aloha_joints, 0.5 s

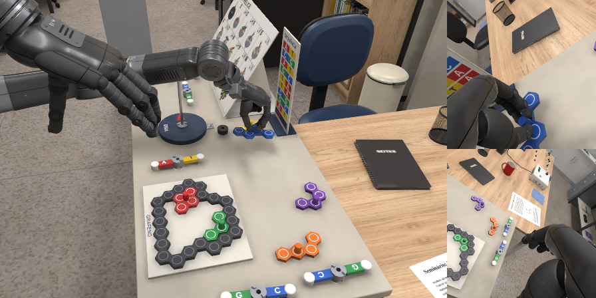R joints 130 19 -69 96 -93 109 -105, 436 -26 384, 0 0 -100, 100 0 0, 96, tips 15 -12 123, 21 106 124, 4 106 125, -13 107 122, -28 104 102. L joints 85 36 -59 58 52 -70 27, 715 346 83, -1 0 -100, -98 -18 1, 7, tips 15 -37 125, 24 -59 125, 6 -59 126, -10 -40 63, -21 -39 57. Torso joints 200. Base. Camera 537 -414 647, 10 76 -64, 99 -13 0
[1.477, 0.636, -1.033, 1.007, 0.905, -1.219, 0.474, 0.08, 0.015, -0.037, 0.125, 0.024, -0.059, 0.125, 0.006, -0.059, 0.126, -0.010, -0.040, 0.063, -0.021, -0.039, 0.057, 2.262, 0.334, -1.207, 1.672, -1.630, 1.909, -1.833, 1.00, 0.015, -0.012, 0.123, 0.021, 0.106, 0.124, 0.004, 0.106, 0.125, -0.013, 0.107, 0.122, -0.028, 0.104, 0.102, 0.200, 0.000, 0.000, 0.000]

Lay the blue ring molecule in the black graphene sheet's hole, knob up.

[1.441, 0.725, -1.055, 1.246, 0.962, -1.236, 0.495, 0.00, 0.015, -0.040, 0.124, 0.024, -0.058, 0.125, 0.007, -0.056, 0.125, -0.010, -0.040, 0.064, -0.021, -0.039, 0.058, 2.261, 0.335, -1.207, 1.674, -1.630, 1.909, -1.831, 1.00, 0.015, -0.012, 0.123, 0.021, 0.106, 0.124, 0.004, 0.106, 0.125, -0.013, 0.107, 0.122, -0.028, 0.104, 0.102, 0.201, 0.000, 0.000, 0.000]
